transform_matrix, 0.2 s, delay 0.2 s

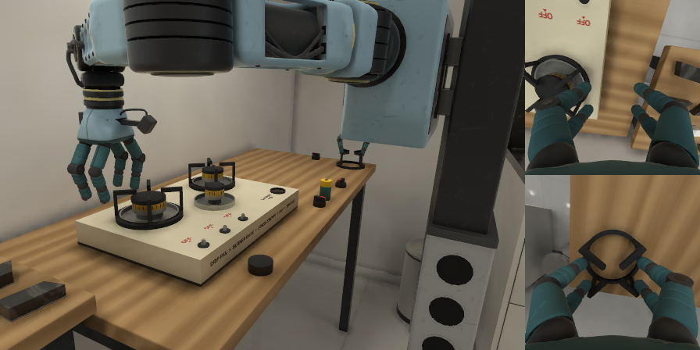R 280 -659 64, 1 0 -100, 97 26 0, 64, tips 19 -40 131, 19 40 131, -19 40 131, -19 -40 131. L 426 364 162, 0 0 -100, -17 99 0, 56, tips 18 36 131, 19 -36 131, -19 -37 131, -19 36 131. Base. Camera -76 765 361, 45 -85 -28, -88 -48 3
right matrix: -0.255 0.967 0.005 0.280 0.967 0.255 -0.002 -0.659 -0.003 0.004 -1.000 0.064; gripper: 0.064; thumb: 0.019 -0.040 0.131; index: 0.019 0.040 0.131; middle: -0.019 0.040 0.131; ring: -0.019 -0.040 0.131
left matrix: -0.986 -0.166 0.004 0.426 -0.166 0.986 -0.001 0.364 -0.004 -0.001 -1.000 0.162; gripper: 0.056; thumb: 0.018 0.036 0.131; index: 0.019 -0.036 0.131; middle: -0.019 -0.037 0.131; ring: -0.019 0.036 0.131
base: 0.000 0.000 0.000

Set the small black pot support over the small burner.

right matrix: -0.255 0.967 0.005 0.280 0.967 0.255 -0.002 -0.660 -0.003 0.004 -1.000 0.065; gripper: 0.012; thumb: 0.018 -0.017 0.127; index: 0.019 0.007 0.124; middle: -0.019 0.008 0.124; ring: -0.019 -0.008 0.124
left gripper: 0.057; thumb: 0.018 0.037 0.131; ring: -0.019 0.036 0.132
